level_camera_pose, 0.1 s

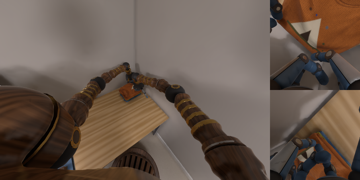R 58 838 710, 17 95 28, -79 30 -53, 1, tips 0 -9 176, 140 0 161, 0 12 179, 26 0 113. L -18 844 826, 28 96 8, -80 27 -54, 17, tips 0 -4 169, -26 0 114, 0 -41 178, -125 0 168. Base. Head 18 50. Camera 953, 0 77 64, 100 0 0
R514709427517595528421530447001t500500500i500500500m500500500r500500500 L496711456528596508420527446017t500500500i500500500m500500500r500500500 B500500500 E500500

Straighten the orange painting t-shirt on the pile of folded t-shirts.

R514710427517595528421530447002t500499501r500500501 L495711457527596508420527446024m500492501r492499496
